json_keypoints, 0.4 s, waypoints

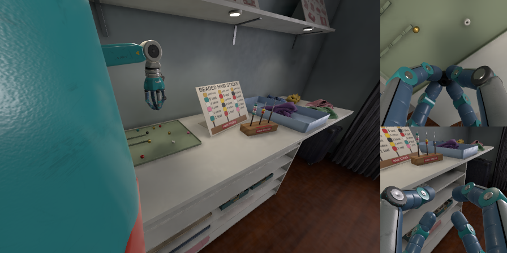R 319 -29 147, 85 53 0, 38 -61 -70, 30, tips 0 -22 123, 22 0 123, 0 21 123, -22 0 123. L 285 620 218, -1 3 -100, 100 4 -1, 11, tips 0 13 124, 12 0 123, 0 -12 123, -13 0 123. Base. Head 58 28. Camera 123 78 407, 47 75 -47, 85 -53 0
{"right": {"points": [217.9, -92.9, 147.2, 310.0, -13.8, 163.9, 328.8, -43.9, 129.3], "thumb": [0.0, -21.7, 123.1], "index": [21.5, 0.0, 123.0], "middle": [0.0, 21.2, 123.2], "ring": [-21.5, 0.0, 123.0]}, "left": {"points": [285.6, 617.3, 338.4, 300.3, 620.8, 218.3, 269.3, 619.7, 218.5], "thumb": [0.0, 12.8, 123.6], "index": [11.7, 0.0, 122.5], "middle": [0.0, -11.5, 123.4], "ring": [-13.2, 0.0, 123.4]}, "base": [0.0, 0.0, 0.000], "head": [1.014, 0.488]}

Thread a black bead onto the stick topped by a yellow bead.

{"right": {"points": [218.4, -92.9, 147.2, 310.4, -13.9, 163.8, 329.2, -43.9, 129.3], "thumb": [0.0, -21.8, 122.8], "index": [21.3, 0.0, 123.2], "middle": [0.0, 21.5, 123.3], "ring": [-21.3, 0.0, 123.2]}, "left": {"points": [332.6, 567.2, 361.7, 342.8, 570.0, 241.8, 323.3, 565.7, 241.7], "thumb": [0.0, 6.9, 120.7], "index": [7.5, 0.0, 120.8], "middle": [2.0, -2.5, 119.3], "ring": [-5.4, 0.0, 119.7]}, "base": [-0.2, 0.0, 0.000]}
